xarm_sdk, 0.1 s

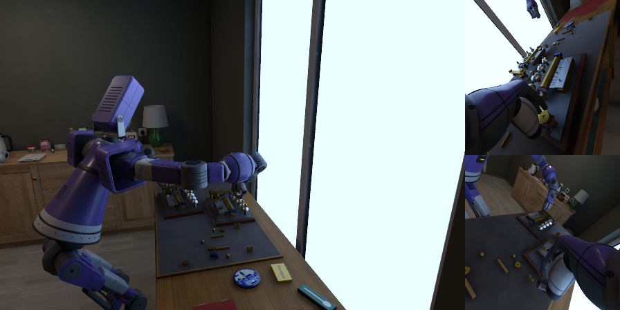R 472 -427 205, 0 0 -100, 18 98 0, 0, tips 17 40 106, 19 51 107, 6 43 68, -10 41 61. L 465 205 96, 1 0 -100, -39 92 0, 29, tips 15 -25 124, 24 -69 125, 6 -69 125, -10 -40 66. Base. Camera -410 -1273 748, 68 68 -27, 71 -70 0
right.set_servo_cartesian([471.5, -427.5, 204.9, 179.9, 0.0, 169.7])
right.set_gripper_position(0)
right.move_thumb(17.3, 39.5, 105.9)
right.move_index(19.2, 51.3, 107.3)
right.move_middle(6.5, 43.3, 68.4)
right.move_ring(-9.9, 41.3, 60.6)
left.set_servo_cartesian([464.9, 205.1, 95.7, -179.9, 0.7, -156.7])
left.set_gripper_position(260)
left.move_thumb(15.4, -24.9, 124.5)
left.move_index(23.8, -69.2, 125.4)
left.move_middle(6.3, -69.3, 124.9)
left.move_ring(-10.0, -40.4, 66.0)
base.move(0.0, 0.0, 0.0)

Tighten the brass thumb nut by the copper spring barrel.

right.set_servo_cartesian([471.8, -427.5, 204.8, 180.0, 0.0, 169.7])
right.move_thumb(17.5, 40.7, 105.3)
right.move_index(19.3, 49.4, 106.3)
right.move_middle(6.4, 43.4, 68.7)
right.move_ring(-9.9, 41.4, 60.8)
left.set_servo_cartesian([463.8, 203.8, 95.3, -179.2, 0.6, -139.6])
left.move_thumb(15.6, -25.6, 124.5)
left.move_index(23.8, -68.8, 125.4)
left.move_middle(6.3, -68.8, 125.7)
left.move_ring(-10.0, -40.4, 65.3)
